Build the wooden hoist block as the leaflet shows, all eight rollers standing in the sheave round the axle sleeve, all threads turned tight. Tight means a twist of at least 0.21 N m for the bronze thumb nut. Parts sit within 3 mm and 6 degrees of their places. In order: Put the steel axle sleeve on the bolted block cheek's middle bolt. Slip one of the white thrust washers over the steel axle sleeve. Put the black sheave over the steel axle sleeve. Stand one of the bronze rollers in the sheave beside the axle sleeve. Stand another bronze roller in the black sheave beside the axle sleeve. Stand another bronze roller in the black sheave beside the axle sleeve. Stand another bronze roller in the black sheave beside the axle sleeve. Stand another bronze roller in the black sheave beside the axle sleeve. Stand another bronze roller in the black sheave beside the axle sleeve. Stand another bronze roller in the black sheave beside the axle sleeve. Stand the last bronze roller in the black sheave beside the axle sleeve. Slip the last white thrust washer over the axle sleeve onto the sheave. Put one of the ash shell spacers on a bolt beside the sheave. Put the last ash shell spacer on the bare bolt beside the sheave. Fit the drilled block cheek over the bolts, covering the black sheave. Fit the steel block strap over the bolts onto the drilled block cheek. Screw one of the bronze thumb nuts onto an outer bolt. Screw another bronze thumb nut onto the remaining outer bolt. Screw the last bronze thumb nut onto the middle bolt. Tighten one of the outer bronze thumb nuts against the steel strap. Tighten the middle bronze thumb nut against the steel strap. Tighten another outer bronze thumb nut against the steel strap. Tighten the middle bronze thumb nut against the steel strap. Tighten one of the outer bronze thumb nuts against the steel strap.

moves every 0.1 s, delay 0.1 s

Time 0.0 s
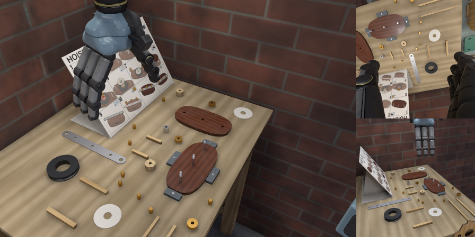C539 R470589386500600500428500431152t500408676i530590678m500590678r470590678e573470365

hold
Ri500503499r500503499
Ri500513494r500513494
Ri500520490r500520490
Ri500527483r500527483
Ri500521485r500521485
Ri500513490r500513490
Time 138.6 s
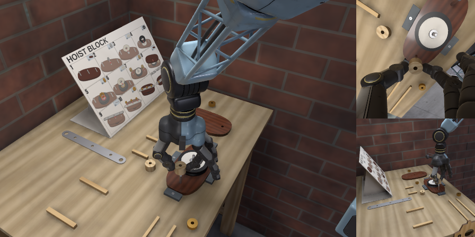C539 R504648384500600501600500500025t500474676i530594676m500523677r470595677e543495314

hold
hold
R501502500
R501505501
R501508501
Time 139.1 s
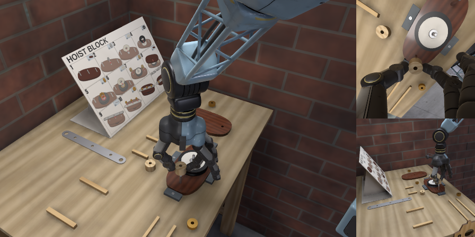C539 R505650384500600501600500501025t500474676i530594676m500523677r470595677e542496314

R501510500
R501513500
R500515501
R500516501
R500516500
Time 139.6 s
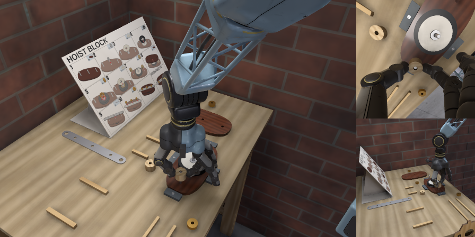C539 R505657385500600501600500501025t500474676i530594676m500523677r470595677e538500317

R501513500
R500510500
R500505500
hold
hold
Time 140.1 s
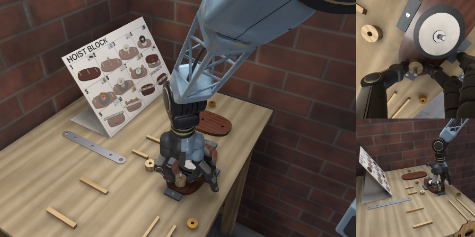C539 R505662385500600500600500501025t500474676i530594676m500523677r470595677e536502318

Rt500506498m500492498
Rt500502499m500497499
Rt500499500m500501500
hold
Rt500499500
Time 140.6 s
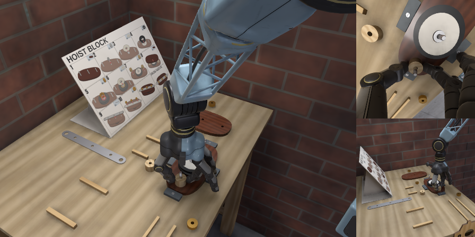C539 R505661385500600500600500501028t500473676i530594676m500525678r470595677e536502318

Rt500499500m500501500
Rt500497500i500502499m500503500r500502499
Rt500495500m500504500
Rt500496500i500508496r500508496
Ri500515492m500502500r500517491
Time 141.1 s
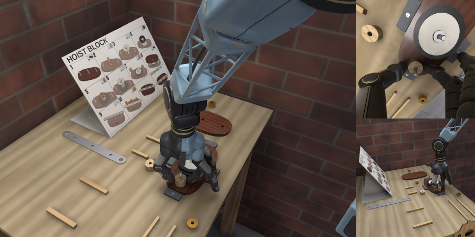C539 R505661385500600500600500501036t500469676i530599673m500528678r470600674e536502318

Ri500521488r500517490
Ri500516490m500501500r500515490
Ri500512491r500511491
Ri500508493r500510492
Ri500506495r500507494
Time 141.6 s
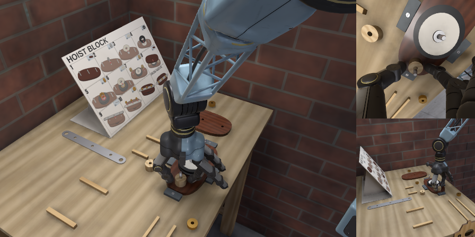C539 R505661385500600500600500501038t500468676i530621660m500529678r470621661e536502318

R500499500t500498500m500502500
R500492500t500496500i500502499m500504500e503497495
R500483500r500502498e507492493
R499478500500499500500e510488494
R498477502500497500500e511488496
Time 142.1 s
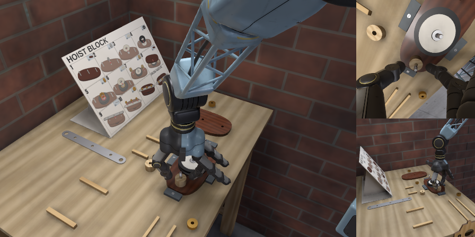C539 R505655385500600500600500501045t500465676i530625657m500533678r470622659e539499316

R496484504500493500500e507492500
R494492505500489500500
R492497506500486500500
R490498507500483500500
R490498508500482500500
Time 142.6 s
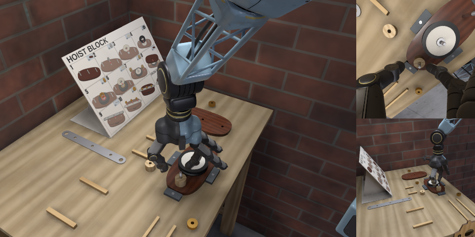C539 R501650387499600500597501524046t500464676i530625657m500533678r470622659e541496319

R490498508500481500500
R490499508500481500500
R490499508500481500500
R489500508500481500500
R489500508500481500500
